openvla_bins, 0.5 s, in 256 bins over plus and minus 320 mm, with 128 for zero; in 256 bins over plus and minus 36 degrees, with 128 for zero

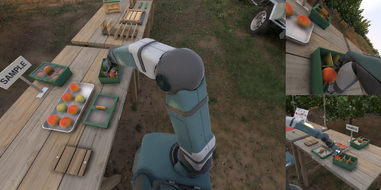R -200 -146 712, 8 46 88, -73 -58 37, 30, tips 15 15 124, 15 76 125, 6 45 64. Base. Camera 594, 0 -54 -84

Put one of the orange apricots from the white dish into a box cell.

128 128 128 128 128 128 82 128 125 128 128 131 128 128 128 128 128 128 128
